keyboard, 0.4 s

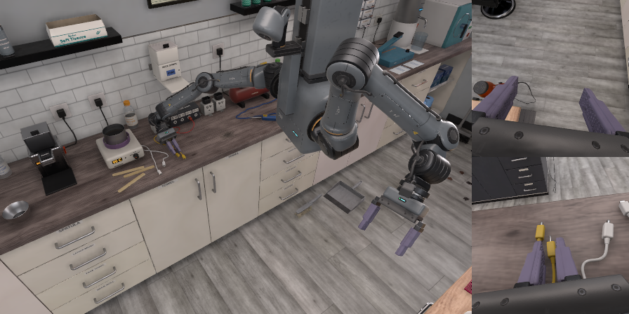R -333 1024 1241, 52 57 -63, -77 0 -64, 20. L 355 660 449, -50 74 -46, -55 14 82, 94. Base. Camera 1047, -1 65 76, 100 2 0

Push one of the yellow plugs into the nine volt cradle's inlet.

R> f3 s2 x20
